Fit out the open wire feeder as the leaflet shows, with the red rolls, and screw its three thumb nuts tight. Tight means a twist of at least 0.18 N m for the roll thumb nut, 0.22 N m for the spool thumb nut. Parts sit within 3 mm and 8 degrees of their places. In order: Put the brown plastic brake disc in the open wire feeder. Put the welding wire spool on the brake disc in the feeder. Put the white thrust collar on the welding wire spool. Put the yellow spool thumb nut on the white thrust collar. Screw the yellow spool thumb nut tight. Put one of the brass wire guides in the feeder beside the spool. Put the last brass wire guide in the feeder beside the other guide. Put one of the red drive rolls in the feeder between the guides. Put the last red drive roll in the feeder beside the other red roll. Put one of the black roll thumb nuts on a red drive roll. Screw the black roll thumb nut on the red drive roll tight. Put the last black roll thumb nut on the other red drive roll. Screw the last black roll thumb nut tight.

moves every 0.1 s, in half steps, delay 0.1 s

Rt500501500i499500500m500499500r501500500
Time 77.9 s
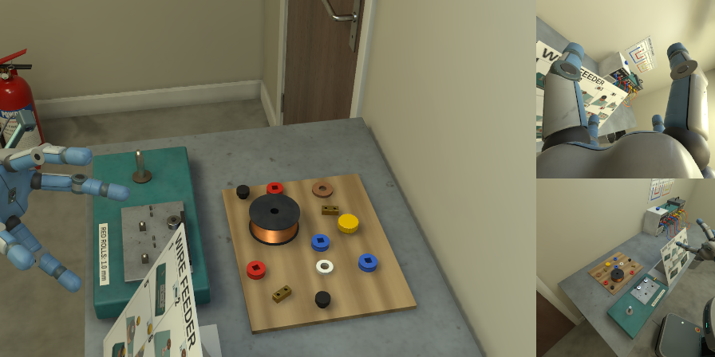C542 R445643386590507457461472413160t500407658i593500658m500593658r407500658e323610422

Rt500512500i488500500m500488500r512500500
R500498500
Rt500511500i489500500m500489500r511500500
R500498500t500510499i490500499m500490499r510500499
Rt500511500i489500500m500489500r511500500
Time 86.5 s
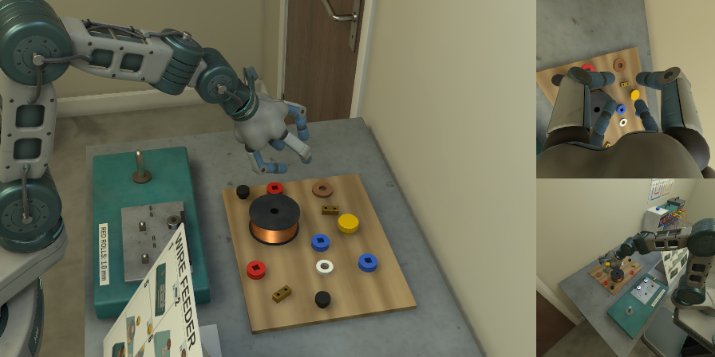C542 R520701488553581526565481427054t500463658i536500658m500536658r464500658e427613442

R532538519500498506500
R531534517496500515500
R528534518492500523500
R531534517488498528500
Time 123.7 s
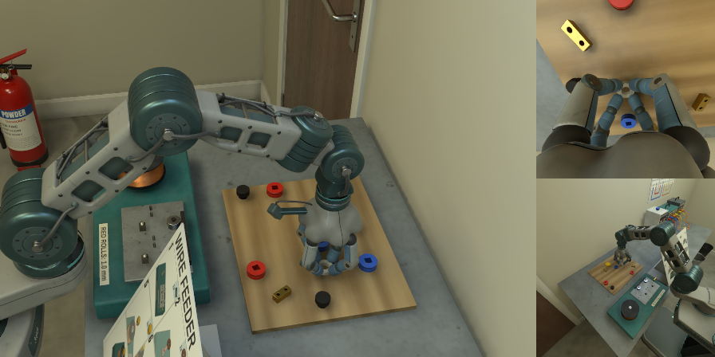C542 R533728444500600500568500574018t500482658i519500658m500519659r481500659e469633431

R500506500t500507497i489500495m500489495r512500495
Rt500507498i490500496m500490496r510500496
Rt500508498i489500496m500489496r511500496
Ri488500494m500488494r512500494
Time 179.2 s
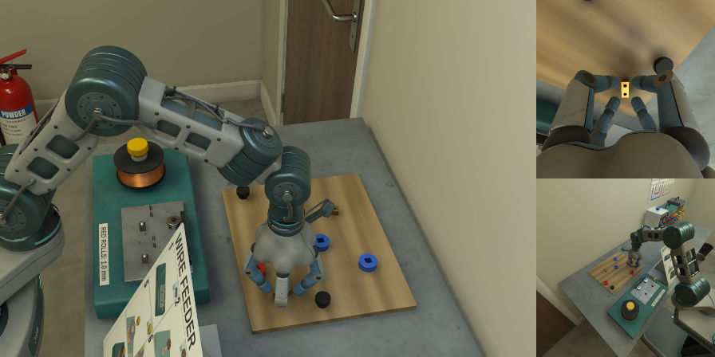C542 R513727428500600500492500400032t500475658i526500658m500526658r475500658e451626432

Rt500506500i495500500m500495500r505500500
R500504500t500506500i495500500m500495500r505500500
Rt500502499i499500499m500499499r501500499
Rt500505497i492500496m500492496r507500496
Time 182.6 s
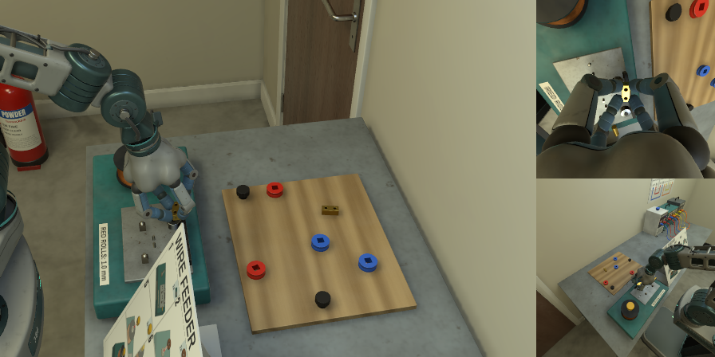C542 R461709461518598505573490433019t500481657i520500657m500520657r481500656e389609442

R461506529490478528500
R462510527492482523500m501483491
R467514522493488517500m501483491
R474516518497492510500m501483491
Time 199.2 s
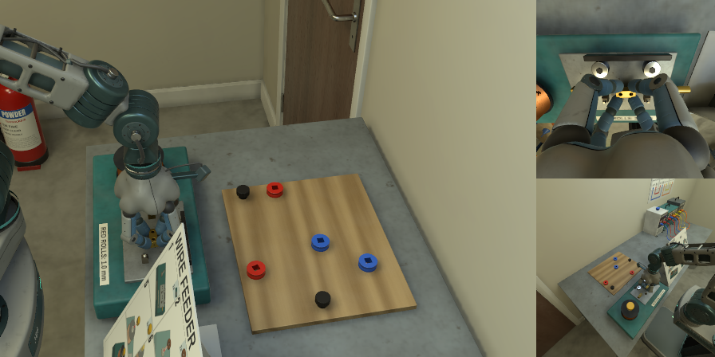C542 R454717449500600500443500418019t500482657i519500657m500520657r479500656e396610442

R500508500m497482491
R500504500m497482491
Rm497482491
Rm497482491
Rm497482491
Rt500507497i488500494m498487493r513500494
Rt500502499i496500498m499495498r504500498
R500500500t500499500i501500500m500501500r499500500
Rt500497500i503500500m500503500r497500500
Rt500495500i505500500m500505500r495500500
Rt500493500i506500500m500506500r494500500
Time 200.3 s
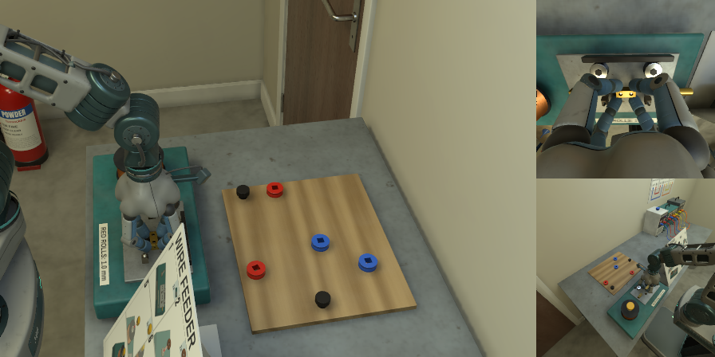C542 R454718449500600500443500418025t500479657i522500657m500523657r476500657e396610442

Rt500493500i506500500m500506500r494500500
Ri505500501m500506501r499500501
hold
Rt500500501i501500501m500502501
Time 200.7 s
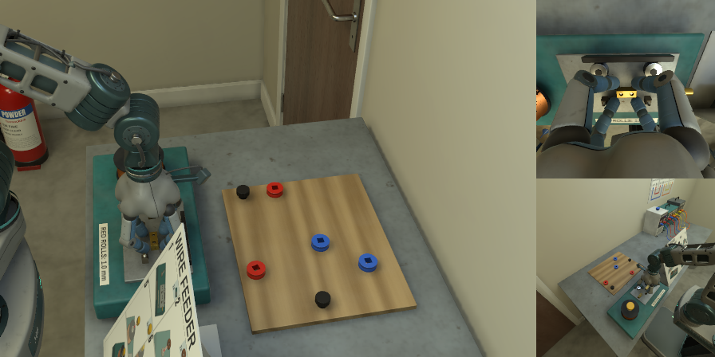C542 R454718449500600500443500418038t500472657i527500657m500529657r472500657e396610442

Rt500503499i494500498m500494498r505500498
Rt500508497i487500495m500486495r511500495
Rt500501500i500500501m500499500r499500500
Rt500498501i504500501r497500501
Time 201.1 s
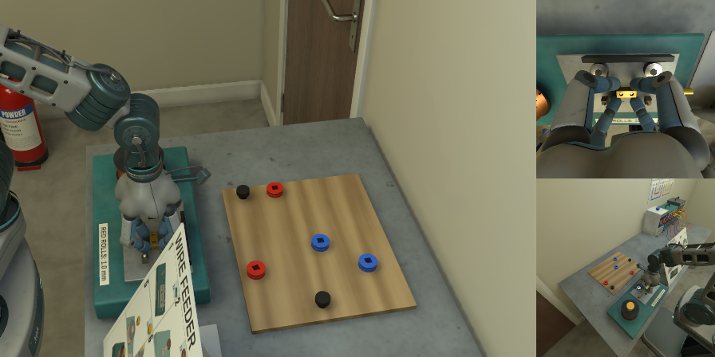C542 R454718449500600500443500418026t500477655i521500655m500522655r478500655e397610442

Ri507500503m500506503r494500503
Ri505500501r497500501
R501494498m500502501r499500501
R501484498
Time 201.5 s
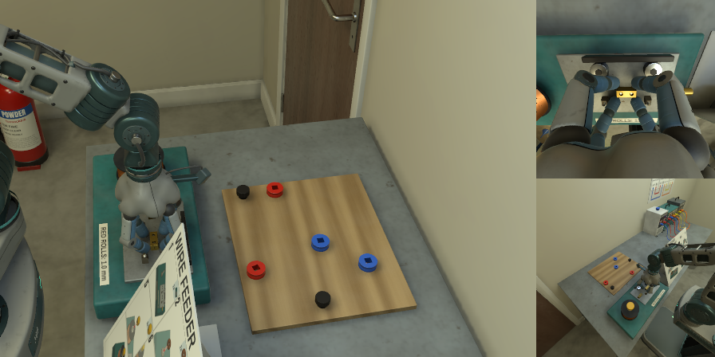C542 R454717449500600500443500418035t500473657i527500658m500527658r473500657e396610442

R502474499501498498500i501500500
R504468499501494496500i499500500
R511466499500488494500m500499500
R519468497501480490500
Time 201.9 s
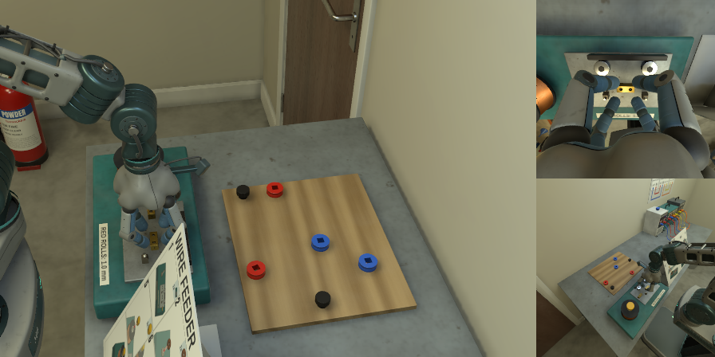C542 R455711449503600501447502415035t500473657i528500658m500528658r473500658e392610442

R528474495502474486500
R535480493500472484500
R538486491497472479500t500495501i504500500m500505500r496500500
R538492491496472476500
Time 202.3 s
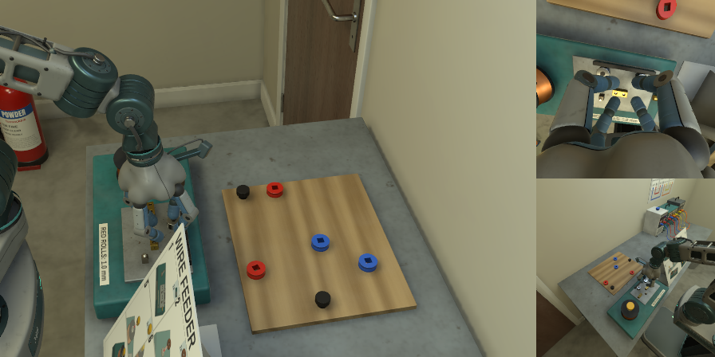C542 R464707447517599502468508406038t500471658i529500658m500528658r471500658e389610441

R538496491496472476500t500496500
R538500491494474476500
R539504492494474478500
R541506493491470481500
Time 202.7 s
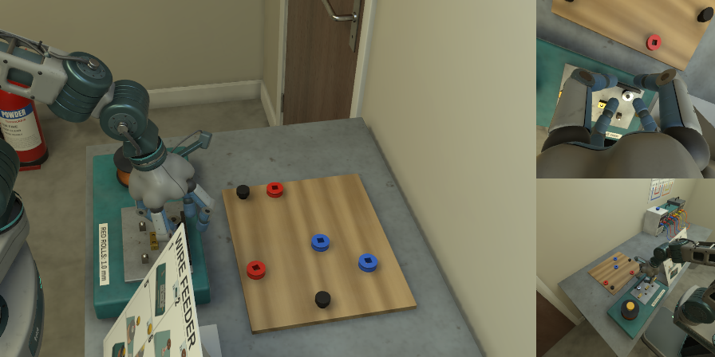C542 R471707446530595503486508401044t500468657i531500658m500532658r469500658e388610441

R548508492490468483500
R548510490488470484500
R546512490487470486500
R546516492487470486500
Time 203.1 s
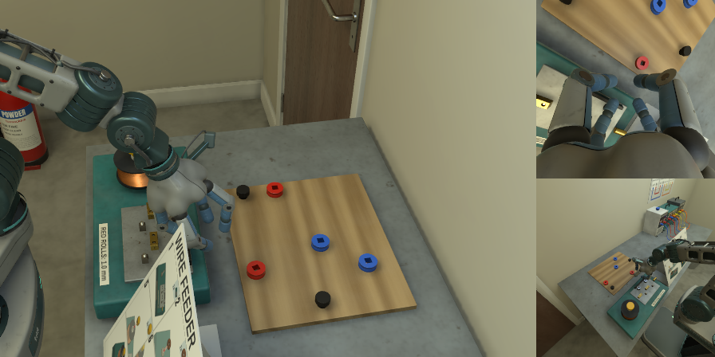C542 R481708444540592503509499400044t500468657i531500658m500532658r469500658e395610441

R543518493488470491500
R539516492486472496500e541508503
R539516492487474503500
R535518493489476511500
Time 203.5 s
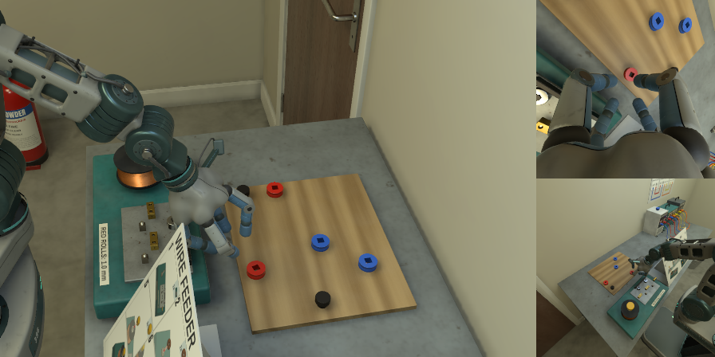C542 R490712443542591503530490405044t500468657i531500658m500532658r469500658e404611441

R535520493490478516500
R531520494491482516500
R521516497495488511500
R515516498498494506500
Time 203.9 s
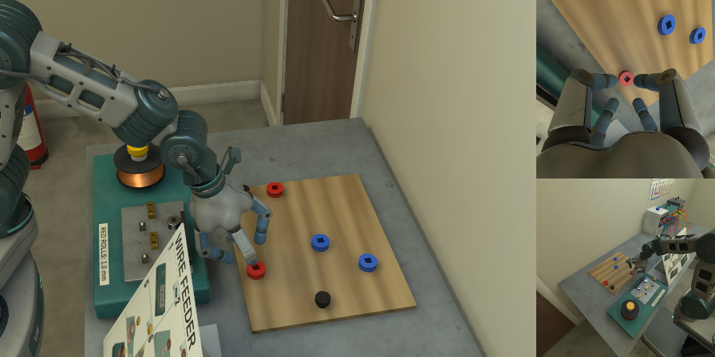C542 R496716442532595502543488411044t500468657i531500658m500532658r469500658e416613440

R511512497
R504506499
hold
hold
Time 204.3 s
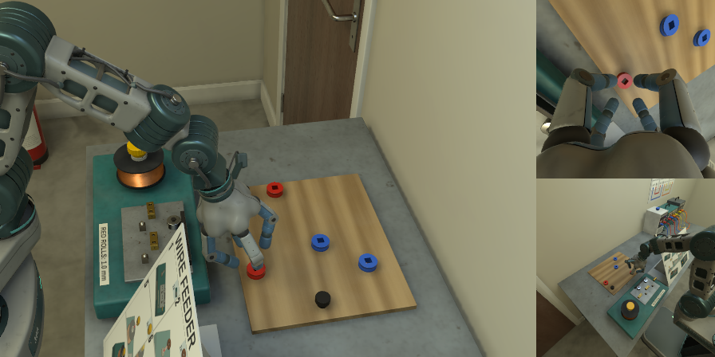C542 R497718442531595503544488411044t500468657i531500658m500532658r469500658e419614440

hold
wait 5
R502504499499500504500
R506508500500500508500
R510512501500500515500
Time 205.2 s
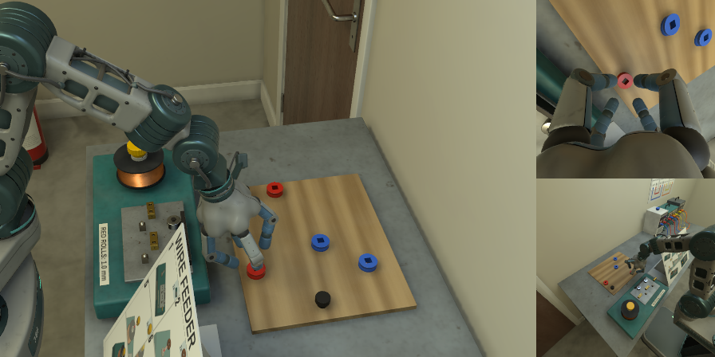C542 R498719441528596502544489411044t500468657i531500658m500532658r469500658e420615439

R512516501499500520500
R516518500497500526500
R516522500498500531500
R513520499499500527500
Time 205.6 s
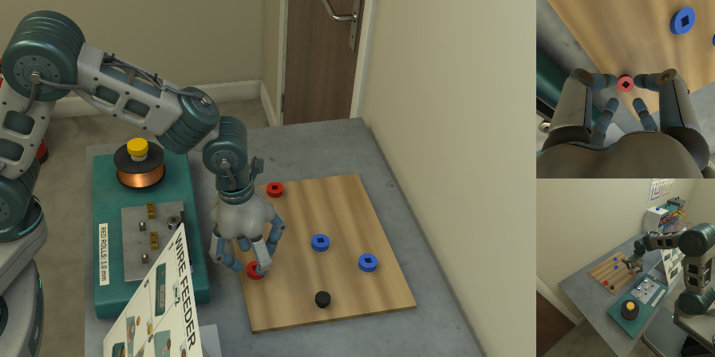C542 R500722442511599501545496411044t500468657i531500658m500532658r469500658e433619439

R508518500499498520500
R504518501499498512500
R502522501500500506500t500505500i495500500m500494500r506500500
R502520501
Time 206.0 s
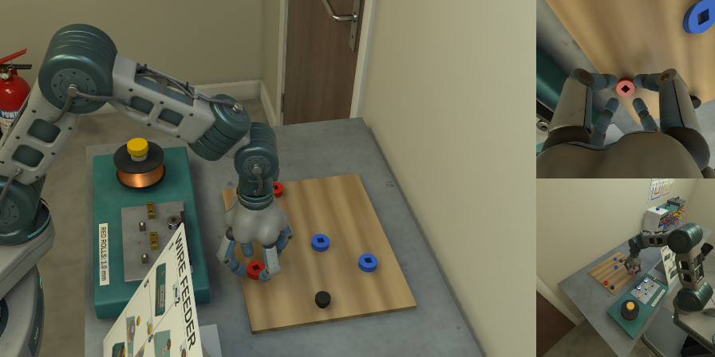C542 R501727442500600500546500411043t500469657i531500658m500531658r470500658e441622439

R500518500i495500500m500494500r506500500
Rt500505500i495500500m500494500r506500500
Rt500505500i495500500m500494500r501500500
Rt500501500i499500499m500498499r502500499
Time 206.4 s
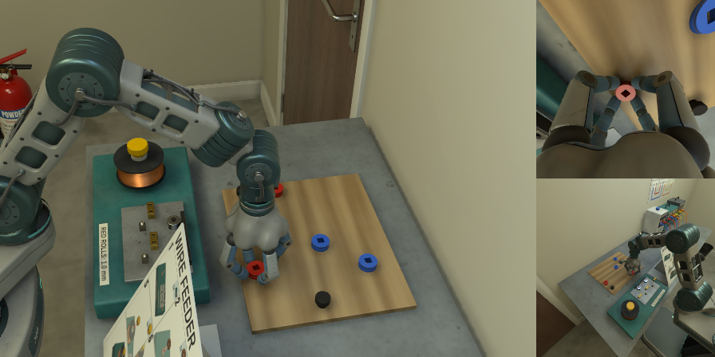C542 R501729442500600500546500411032t500475658i526500658m500525659r474500658e442623439

Rt500503498i493500497m500493496r508500496
Rt500507496i488500494m500487494r514500494
Rt500507497m500488495r513500495
Rr512500495
hold
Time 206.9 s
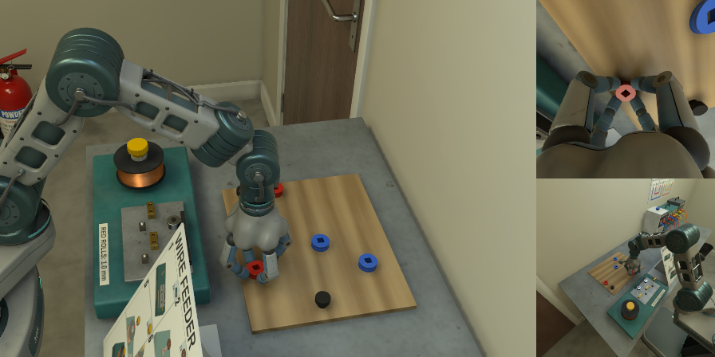C542 R501729442500600500546500411030t500475657i525500657m500524657r476500657e442623439

Ri488500495m500488495
Rr512500495
Rt500507497
Ri487500495m500487495r513500495
Rm500487494r513500494
R501494498i487500494r514500494
R500482500i486500494m500486494
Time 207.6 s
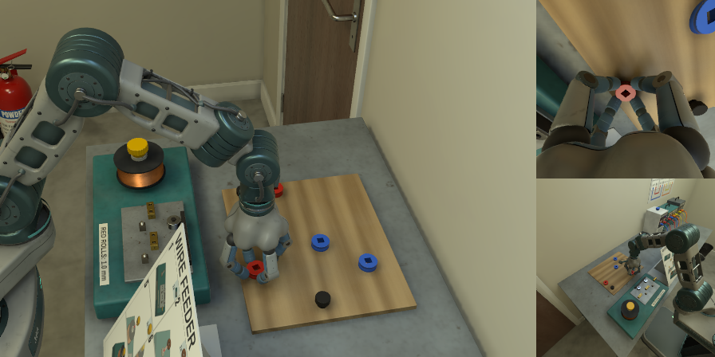C542 R501729442500600500546500411030t500475657i525500657m500524657r476500657e442623439

R493464502501502498500t500508497
R482450505500504492500
R462444510502506486500i485500493m500485493r515500493
R440444517503510480500t500509496r516500493
